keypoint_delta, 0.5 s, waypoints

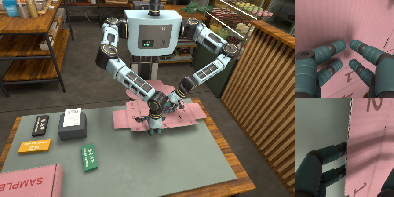R 79 731 546, 0 100 0, -23 0 97, 67, tips 19 9 121, 19 92 115, -19 92 115, -19 9 118. L 153 742 726, -53 85 -9, -82 -53 -22, 5, tips 19 15 131, 19 -6 127, -19 -11 129, -19 15 131. Base. Camera 776, 5 67 74, 100 -7 0

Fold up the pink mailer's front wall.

R496493508500499496500499506t500498502i500500499m500500499r500498500 L498505500478486497521515509t500500500i500473508m500491503r500500500
